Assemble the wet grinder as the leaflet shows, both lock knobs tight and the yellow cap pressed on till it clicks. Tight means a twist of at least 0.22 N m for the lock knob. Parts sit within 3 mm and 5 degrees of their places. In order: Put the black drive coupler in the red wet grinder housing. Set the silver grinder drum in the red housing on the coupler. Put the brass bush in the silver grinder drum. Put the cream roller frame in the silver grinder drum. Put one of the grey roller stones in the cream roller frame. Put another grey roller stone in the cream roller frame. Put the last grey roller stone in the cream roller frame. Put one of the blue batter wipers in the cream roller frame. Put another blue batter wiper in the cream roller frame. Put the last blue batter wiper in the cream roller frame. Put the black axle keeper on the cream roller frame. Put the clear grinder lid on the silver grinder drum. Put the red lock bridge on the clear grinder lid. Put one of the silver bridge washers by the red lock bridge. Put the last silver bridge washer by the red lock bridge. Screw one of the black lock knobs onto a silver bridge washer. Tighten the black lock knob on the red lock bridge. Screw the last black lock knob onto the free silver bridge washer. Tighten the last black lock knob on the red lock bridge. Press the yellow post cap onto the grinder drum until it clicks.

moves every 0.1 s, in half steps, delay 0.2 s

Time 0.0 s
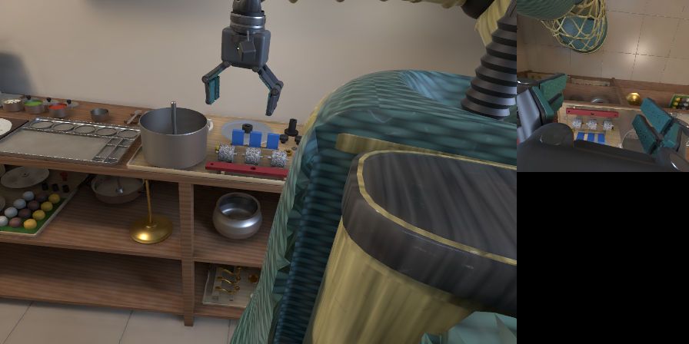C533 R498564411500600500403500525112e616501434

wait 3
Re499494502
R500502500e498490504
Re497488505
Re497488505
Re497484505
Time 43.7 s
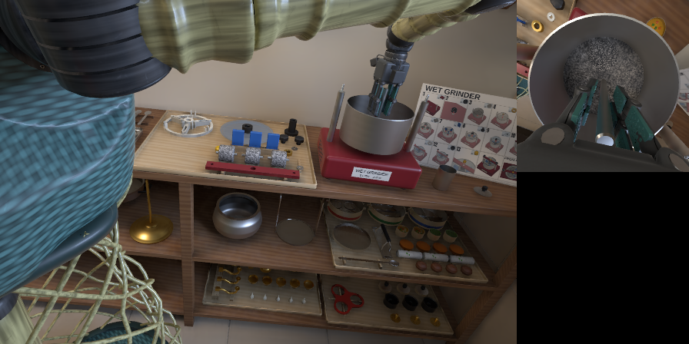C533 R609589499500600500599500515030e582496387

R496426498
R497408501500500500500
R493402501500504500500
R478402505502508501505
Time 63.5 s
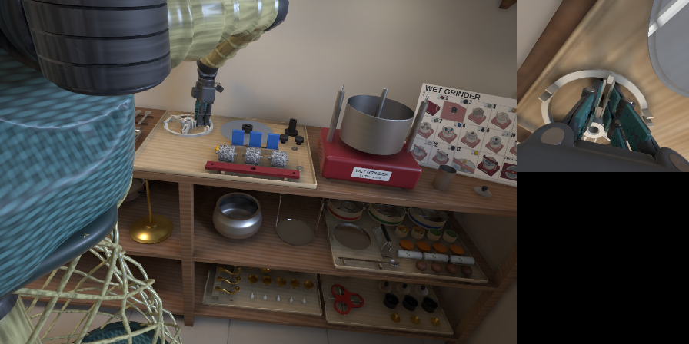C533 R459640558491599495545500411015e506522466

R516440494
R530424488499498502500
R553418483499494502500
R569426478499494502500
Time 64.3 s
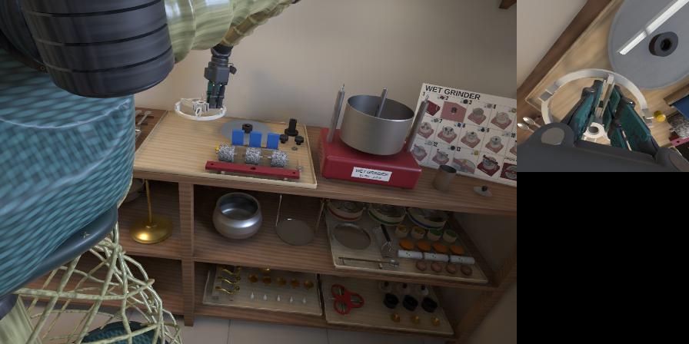C533 R473617553491599495549500413015e521503459

R586440471497492501500
R585440472497492501500
R586440471498492499500
R586440471498494499500
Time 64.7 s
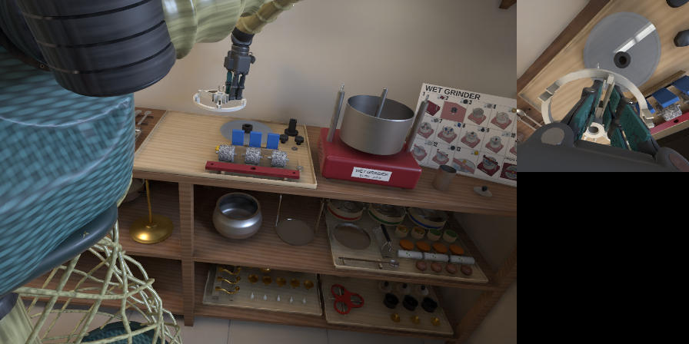C533 R492604547491599495554501416015e534493449

R581442471499494502500
R583440472499492502500
R583440472498492499500
R583440472498492499500
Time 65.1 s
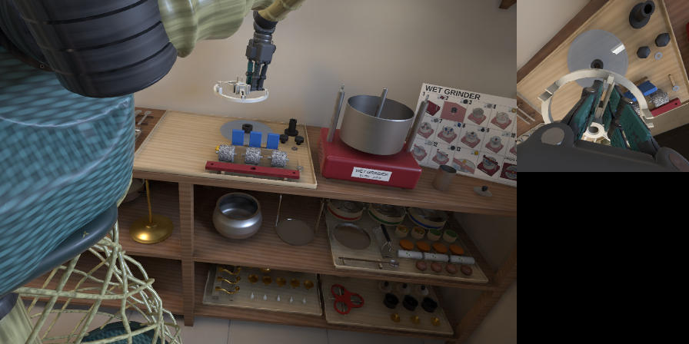C533 R510591540492599494559500419015e545486438

R583442472498492499500
R585442472499492502500
R585446472499494502500
R587450471498494499500
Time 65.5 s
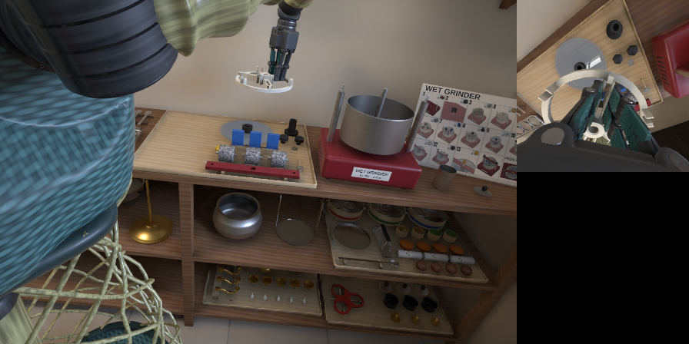C533 R528579534492600494564500423015e554480427

R591456473498492499500
R593460474500492500500
R595466473500492500500
R597470474498492499500
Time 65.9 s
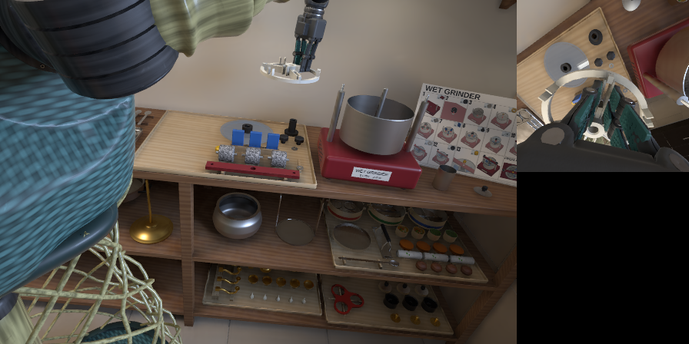C533 R547568527492599493568500427015e561477416

R598476477498492499500
R598482477500492500500
R598488477500492500500
R601492476498494499500
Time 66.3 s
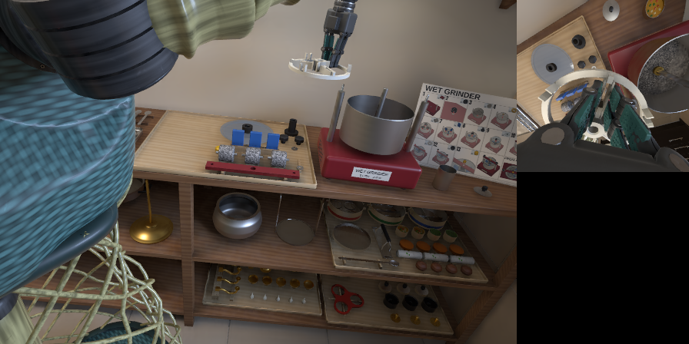C533 R569561522493599492573500431015e566478409

R603494477498494499500
R601494480500492500500
R596494480501492498500
R589494481499494497500
